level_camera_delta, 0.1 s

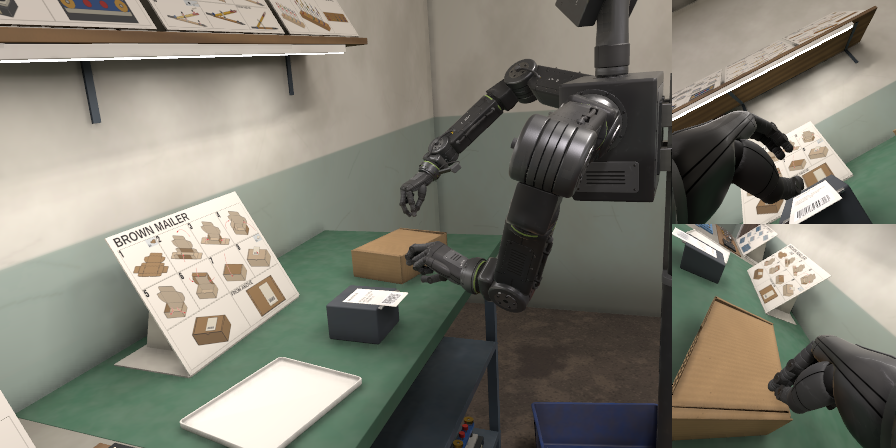R 179 393 1651, -13 98 -15, -91 -18 -38, 0, tips 11 39 102, 20 39 105, 5 47 105, -8 35 50, -18 34 46. L 126 377 1113, -59 50 63, 48 85 -23, 29, tips 13 -19 104, 20 -60 105, 6 -60 105, -9 -34 56, -17 -33 50. Base. Camera 517, -2 24 97, 100 9 0

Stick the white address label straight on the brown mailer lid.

R498504505500500500500t502500501i501501500m500498499r500500500l500500500 L498500505500500500500t500500500i500501500m500500499r500500500l500500500 B498501502
